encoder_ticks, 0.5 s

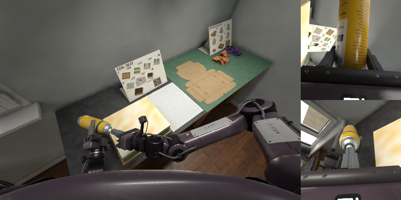R joints 63 27 -119 122 27 -34 -83, 322 161 311, 41 85 -35, 53 -53 -67, 0. L joints -32 42 -45 116 70 13 -40, 372 253 279, 99 15 8, -13 42 90, 65. Torso joints 936. Base. Head 0 54. Camera 127 1 817, 59 0 -81, 0 -100 0
2760,2360,692,3442,2357,1665,1099,0,1684,2525,1533,3367,2849,2190,1592,65,936,0,0,2048,2047,2658

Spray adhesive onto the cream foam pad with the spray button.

2728,2291,695,3426,2392,1613,1064,0,1580,2546,1628,3378,2821,2237,1644,55,935,0,0,2048,2047,2658
